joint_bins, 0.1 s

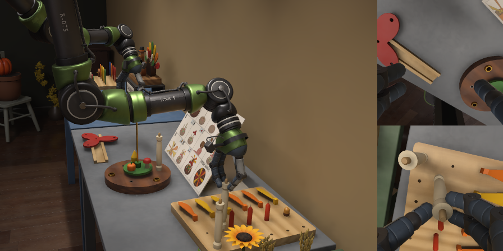R joints 31 1 94 -37 -82 -113, 396 -488 182, -5 2 -100, 14 99 1, 13, tips 0 -15 145, 12 14 146, -12 15 147. L joints 4 39 48 41 -95 92, 665 190 249, -13 -3 -99, 5 -100 3, 75, tips 0 47 145, 12 -46 147, -12 -45 147. Torso joints 826. Base. Camera -458 -1070 685, 72 61 -32, 65 -76 3

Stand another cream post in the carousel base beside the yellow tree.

119 125 133 130 127 121 0 128 128 128 128 128 128 128 128 128 128 128 128 128 128 128 153 128 128 128 128 128 128 128 128 128 128 128 128 128
